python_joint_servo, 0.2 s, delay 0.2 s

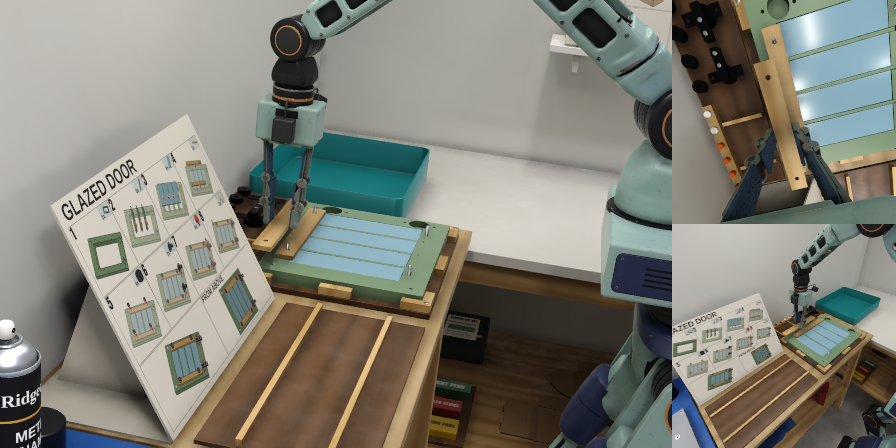R joints -11 45 -18 86 17 50 78, 596 -5 925, 1 0 -100, -100 0 -1, 29. Torso joints 393. Base. Camera 198 1592 1534, 18 -92 -35, -97 -22 9
arm.servo_j([-0.199, 0.786, -0.312, 1.509, 0.289, 0.881, 1.358])
arm.gripper.move(0.029)
torso.move(0.393)
base.move(0.000, 0.000, 0.000)

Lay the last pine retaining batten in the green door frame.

arm.servo_j([-0.198, 0.589, -0.327, 1.883, 0.278, 0.713, 1.279])
arm.gripper.move(0.023)
